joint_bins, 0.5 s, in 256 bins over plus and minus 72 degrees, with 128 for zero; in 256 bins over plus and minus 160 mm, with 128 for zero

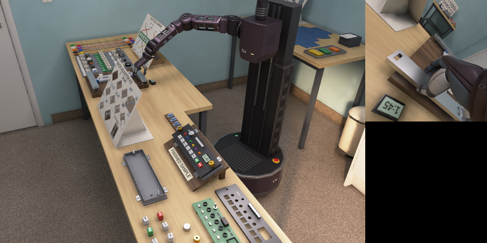R joints 90 69 -119 69 82 -28 25, 538 -497 822, 0 -4 -100, 97 -24 1, 31, tips 13 18 104, 18 61 105, 4 61 105, -8 34 48, -17 32 46. Torso joints 615. Base. Camera 1489 1125 1707, -52 -65 -55, -78 62 0

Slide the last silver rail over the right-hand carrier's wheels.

128 128 128 127 129 128 127 51 128 128 128 128 128 128 128 128 128 128 128 128 128 128 128 128 128 128 128
